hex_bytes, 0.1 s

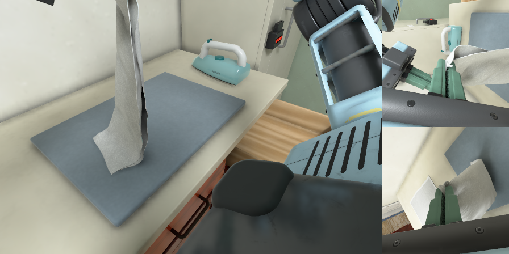R -123 22 440, -66 75 -1, 70 62 36, 3. L -101 20 335, 55 45 71, -46 87 -19, 3. Head -52 40. Camera 1300, 0 64 77, 100 0 0

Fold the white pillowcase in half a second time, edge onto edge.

7CC7D57857EF8718B5F408187B57887C3842897F32800800
